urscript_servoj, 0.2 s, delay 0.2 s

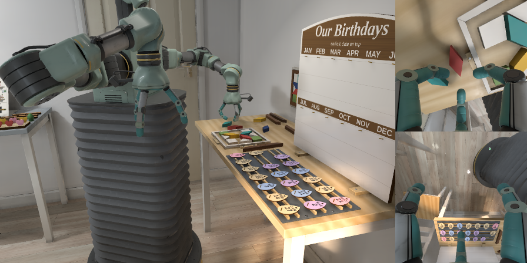R joints 99 81 -71 139 -118 136 101, 275 -353 258, 0 0 -100, 0 100 0, 142, tips 0 -82 147, 71 41 147, -71 41 147. L joints 87 79 -104 121 -125 90 -39, 353 403 55, -1 -2 -100, 56 -83 1, 47, tips 0 32 132, 27 -16 132, -27 -15 133. Torso joints 315. Base. Camera 604 -1030 468, -28 91 -31, 96 28 -4
servoj([1.7275, 1.4060, -1.2328, 2.4250, -2.0623, 2.3753, 1.7621]) # right
rq_move(0) # right
set_thumb([0.000, -0.082, 0.147]) # right
set_index([0.071, 0.041, 0.147]) # right
set_middle([-0.071, 0.041, 0.147]) # right
servoj([1.5198, 1.3771, -1.8212, 2.1138, -2.1829, 1.5691, -0.6881]) # left
rq_move(171) # left
set_thumb([0.000, 0.032, 0.132]) # left
set_index([0.027, -0.016, 0.132]) # left
set_middle([-0.027, -0.015, 0.133]) # left
set_torso([0.315])
set_base([0.000, 0.000, 0.0000])

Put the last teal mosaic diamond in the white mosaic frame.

servoj([1.7268, 1.4045, -1.2339, 2.4232, -2.0642, 2.3755, 1.7612]) # right
servoj([1.4371, 1.5565, -1.8198, 2.0779, -2.1932, 1.4664, -0.3690]) # left
rq_move(170) # left
set_index([0.027, -0.015, 0.132]) # left
set_base([0.000, 0.000, -0.0003])
